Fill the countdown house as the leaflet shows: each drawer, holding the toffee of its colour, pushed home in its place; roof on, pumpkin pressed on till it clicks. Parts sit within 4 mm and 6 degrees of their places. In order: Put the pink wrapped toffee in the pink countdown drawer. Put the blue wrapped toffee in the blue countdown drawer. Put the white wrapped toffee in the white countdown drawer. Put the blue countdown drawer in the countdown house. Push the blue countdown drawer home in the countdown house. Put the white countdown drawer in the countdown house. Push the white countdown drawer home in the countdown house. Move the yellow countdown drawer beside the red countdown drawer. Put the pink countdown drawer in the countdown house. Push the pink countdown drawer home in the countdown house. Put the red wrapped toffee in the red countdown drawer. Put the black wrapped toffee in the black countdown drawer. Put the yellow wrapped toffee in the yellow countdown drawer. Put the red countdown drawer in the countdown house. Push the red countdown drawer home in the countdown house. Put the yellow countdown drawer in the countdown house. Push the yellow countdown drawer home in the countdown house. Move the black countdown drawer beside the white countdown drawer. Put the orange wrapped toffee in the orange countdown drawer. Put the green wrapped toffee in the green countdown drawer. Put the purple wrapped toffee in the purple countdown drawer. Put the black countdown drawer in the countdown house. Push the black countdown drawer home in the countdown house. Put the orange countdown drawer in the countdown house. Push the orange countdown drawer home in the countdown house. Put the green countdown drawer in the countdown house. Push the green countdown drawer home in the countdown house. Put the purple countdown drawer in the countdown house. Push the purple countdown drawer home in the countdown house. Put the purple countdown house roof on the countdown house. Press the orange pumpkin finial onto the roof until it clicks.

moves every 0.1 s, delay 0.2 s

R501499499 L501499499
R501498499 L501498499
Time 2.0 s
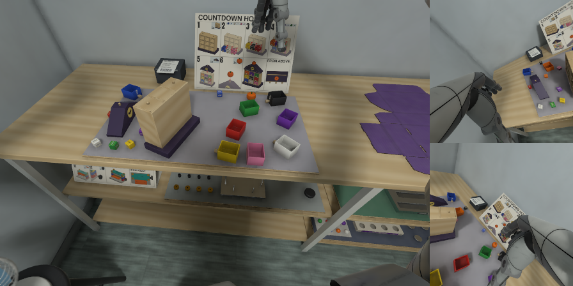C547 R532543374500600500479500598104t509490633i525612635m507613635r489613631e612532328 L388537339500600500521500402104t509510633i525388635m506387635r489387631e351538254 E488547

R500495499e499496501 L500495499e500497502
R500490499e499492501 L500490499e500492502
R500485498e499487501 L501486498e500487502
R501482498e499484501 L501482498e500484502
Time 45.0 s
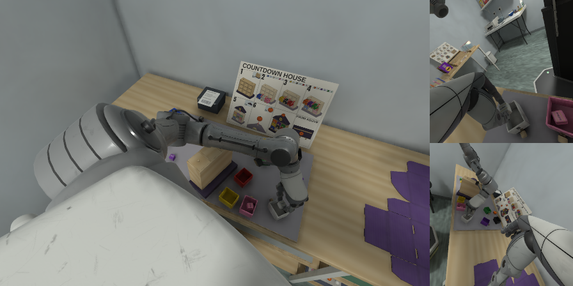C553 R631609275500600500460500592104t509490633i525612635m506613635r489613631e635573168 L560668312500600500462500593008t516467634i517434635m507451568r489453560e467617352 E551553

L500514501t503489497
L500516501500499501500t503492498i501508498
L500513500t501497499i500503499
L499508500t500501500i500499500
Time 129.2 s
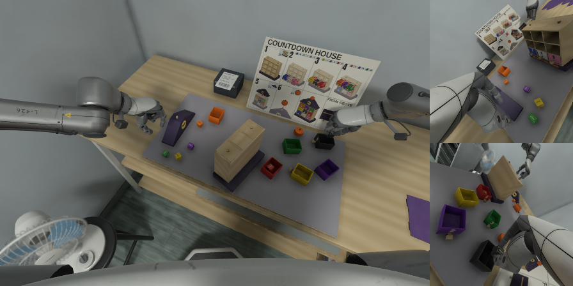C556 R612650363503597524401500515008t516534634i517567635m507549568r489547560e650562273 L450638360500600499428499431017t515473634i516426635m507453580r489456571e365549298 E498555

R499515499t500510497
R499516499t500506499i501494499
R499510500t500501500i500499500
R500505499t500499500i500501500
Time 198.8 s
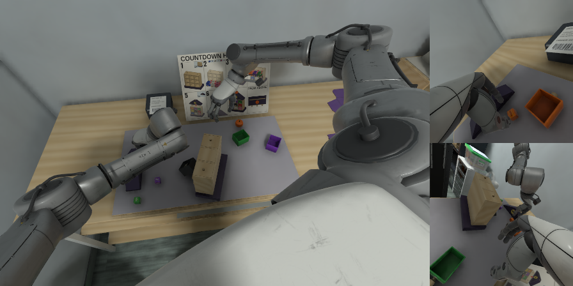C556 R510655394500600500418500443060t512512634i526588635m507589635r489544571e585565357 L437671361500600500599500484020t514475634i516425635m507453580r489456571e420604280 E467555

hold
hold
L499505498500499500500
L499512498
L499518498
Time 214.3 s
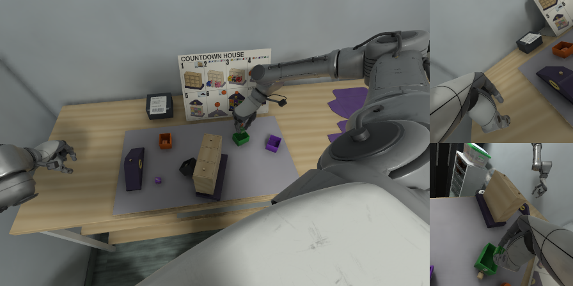C556 R532667384500600500413500450007t516535634i517568635m507548568r489546560e601565349 L376655335500600500515500401018t515473634i516425635m507453580r489457571e356568232 E467555

Rt500511497
Rt500511497
R500501498t500510497i501489497
R500506498500499500500t500509498i501491497
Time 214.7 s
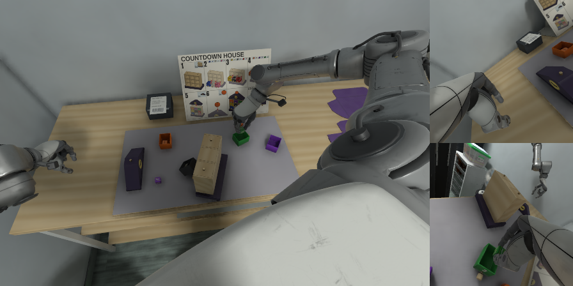C556 R531667384500600500413500450007t516535634i517568636m507548568r489546560e601565349 L376655335500600500515500401018t515473634i516425635m507453580r489457571e356568232 E467555

R500511498t500508498i501492497
R501515498500499499500t500507498 L500499499
R501516498500498499500t500505499i500495499e490512504
R501512498t500501500i500499501e492509503
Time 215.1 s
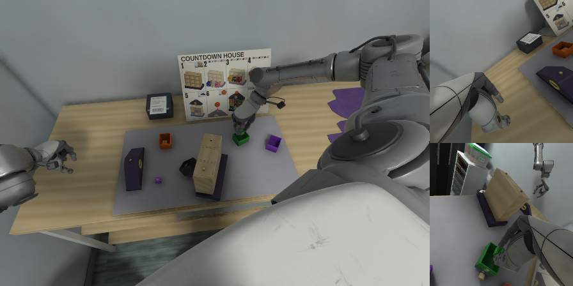C556 R531671383500600500414500449008t516534634i517568635m507548568r489546560e600567349 L376655335500600500515500401018t515473634i516425635m507453580r489457571e356568232 E467555

R500506498t500500499i500501501e495506502
Rt500499500
Ri500500499
Rt500499500i500501499
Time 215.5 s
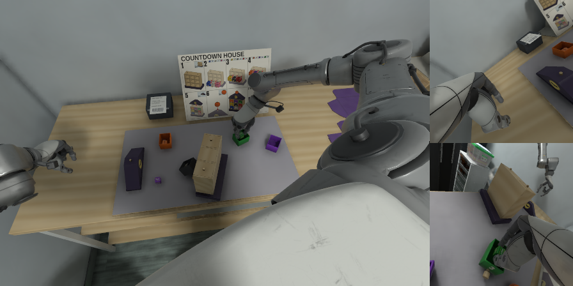C556 R532676383500600500415500448009t516533634i517570636m507548568r489546560e598570350 L376655335500600500515500401018t515473634i516425635m507453580r489457571e356568232 E467555

Rt500496500i500504500
Ri500504500
Ri500502500m500499504r500499503
R500499499
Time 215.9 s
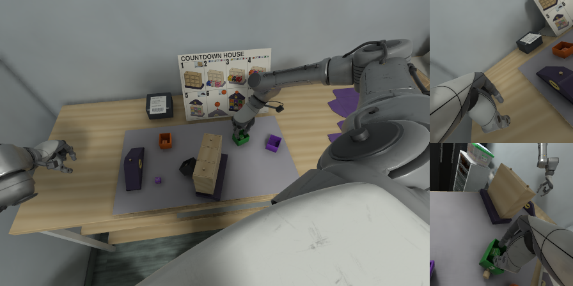C556 R532675383500600500415500448013t515531634i517572636m507548568r489546560e597570350 L376655335500600500515500401018t515473634i516425635m507453580r489457571e356568232 E467555

hold
R500497499t499495500i499504500m500500503r500499503
R500492499r500499505
R498484498500499500500t499495500m500500502r500499506
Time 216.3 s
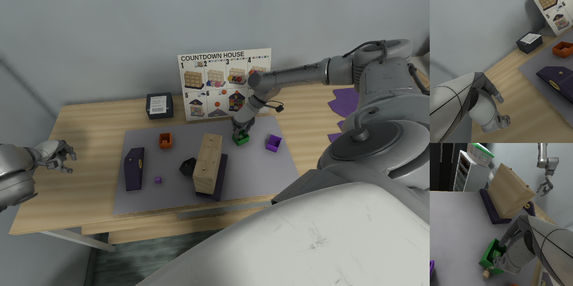C556 R532675383500600500415500448013t515530634i517572635m507547572r489545563e597570350 L376655335500600500515500401018t515473634i516425635m507453580r489457571e356568232 E467555

R493474495500497500500t500499500i500499500m500500502r500499505
R487465491500495500500i500499500m500500502r500499504
R477460485500491500500i500499500m500500502
R471457482500488500500i500501500m500500502e492480508
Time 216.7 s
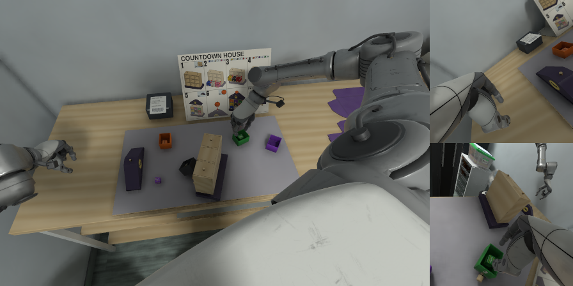C556 R530667382500600500416500445020t514525634i516575635m507547574r489544569e599566350 L376655335500600500515500401018t515473634i516425635m507453580r489457571e356568232 E467555

R467456480499487500500m500500502
R464457478499486500500m500500502
R462463477499484500500m500500502
R460470475499483500500m500500502
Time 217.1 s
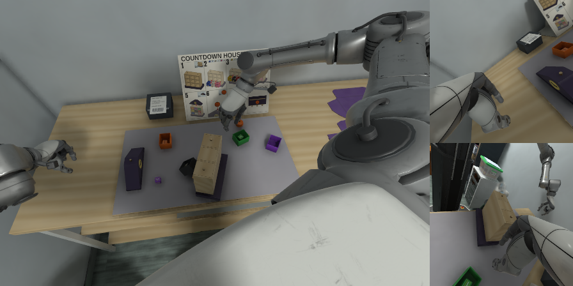C556 R517649374500600500427500431020t514526634i516576635m507547577r489543571e598557352 L376655335500600500515500401018t515473634i516425635m507453580r489457571e356568232 E467555

R455481472499482500500m499500502e463506518
R453493471500481500500m499500502e454513519
R452505472500480501500e450519517
R453515471500481501500m500500501
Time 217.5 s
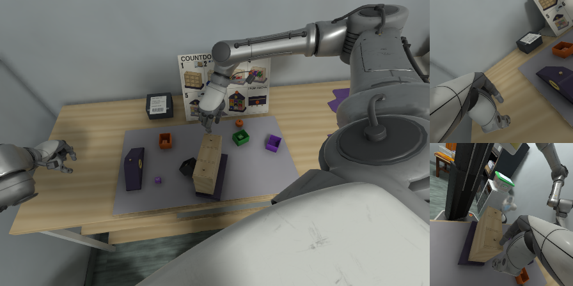C556 R498638364500600500448500415019t515526634i516576635m507547579r489543571e587556358 L376655335500600500515500401018t515473634i516425635m507453580r489457571e356568232 E467555

R455523472500482500500i500499500
R458527474500482500500
R458530474500483500500e442529500
R458531474500483501500e440526496
